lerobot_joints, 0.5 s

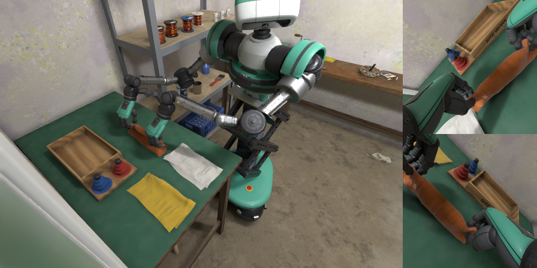R joints 35 32 -7 91 40 -84 -10, 568 -315 832, -13 -4 -99, 94 31 -14, 0, tips 15 43 122, 21 57 125, 4 58 124, -13 55 122, -27 56 109. L joints 67 -1 -66 75 26 -88 59, 545 -115 850, -12 2 -99, -99 6 12, 0, tips 16 -43 123, 22 -58 126, 3 -56 125, -13 -52 122, -28 -54 109. Torso joints 227. Base. Camera 824 493 1488, -48 -55 -68, -74 67 -1
{"right_j1.pos": 34.7, "right_j2.pos": 32.2, "right_j3.pos": -7.1, "right_j4.pos": 90.8, "right_j5.pos": 40.4, "right_j6.pos": -84.4, "right_j7.pos": -10.4, "right_grip.pos": 0, "right_thumb_x.pos": 15.1, "right_thumb_y.pos": 42.7, "right_thumb_z.pos": 121.8, "right_index_x.pos": 21.4, "right_index_y.pos": 57.0, "right_index_z.pos": 124.6, "right_middle_x.pos": 4.0, "right_middle_y.pos": 57.9, "right_middle_z.pos": 124.1, "right_ring_x.pos": -12.5, "right_ring_y.pos": 54.5, "right_ring_z.pos": 121.5, "right_little_x.pos": -27.3, "right_little_y.pos": 56.2, "right_little_z.pos": 109.4, "left_j1.pos": 67.2, "left_j2.pos": -1.4, "left_j3.pos": -65.5, "left_j4.pos": 74.6, "left_j5.pos": 26.3, "left_j6.pos": -87.8, "left_j7.pos": 59.0, "left_grip.pos": 0, "left_thumb_x.pos": 16.3, "left_thumb_y.pos": -43.4, "left_thumb_z.pos": 122.9, "left_index_x.pos": 21.6, "left_index_y.pos": -57.8, "left_index_z.pos": 125.6, "left_middle_x.pos": 3.5, "left_middle_y.pos": -56.4, "left_middle_z.pos": 124.7, "left_ring_x.pos": -12.6, "left_ring_y.pos": -51.9, "left_ring_z.pos": 121.8, "left_little_x.pos": -27.5, "left_little_y.pos": -53.9, "left_little_z.pos": 109.5, "t1.pos": 226.6, "forward.pos": 0.0, "left.pos": 0.0, "turn_left.pos": 0.0}

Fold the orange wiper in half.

{"right_j1.pos": 32.6, "right_j2.pos": 31.5, "right_j3.pos": -3.5, "right_j4.pos": 95.6, "right_j5.pos": 39.5, "right_j6.pos": -78.2, "right_j7.pos": -8.3, "right_grip.pos": 0, "right_thumb_x.pos": 16.5, "right_thumb_y.pos": 51.0, "right_thumb_z.pos": 118.8, "right_index_x.pos": 20.6, "right_index_y.pos": 49.0, "right_index_z.pos": 121.7, "right_middle_x.pos": 4.1, "right_middle_y.pos": 57.5, "right_middle_z.pos": 123.7, "right_ring_x.pos": -12.6, "right_ring_y.pos": 54.5, "right_ring_z.pos": 121.5, "right_little_x.pos": -27.2, "right_little_y.pos": 56.9, "right_little_z.pos": 109.4, "left_j1.pos": 68.1, "left_j2.pos": 2.4, "left_j3.pos": -67.0, "left_j4.pos": 83.1, "left_j5.pos": 19.5, "left_j6.pos": -85.8, "left_j7.pos": 61.3, "left_grip.pos": 0, "left_thumb_x.pos": 16.4, "left_thumb_y.pos": -55.6, "left_thumb_z.pos": 117.8, "left_index_x.pos": 20.7, "left_index_y.pos": -48.5, "left_index_z.pos": 122.3, "left_middle_x.pos": 3.9, "left_middle_y.pos": -52.4, "left_middle_z.pos": 122.9, "left_ring_x.pos": -12.6, "left_ring_y.pos": -52.8, "left_ring_z.pos": 121.8, "left_little_x.pos": -27.4, "left_little_y.pos": -53.8, "left_little_z.pos": 109.5, "t1.pos": 226.6, "forward.pos": 0.0, "left.pos": 0.0, "turn_left.pos": 0.0}
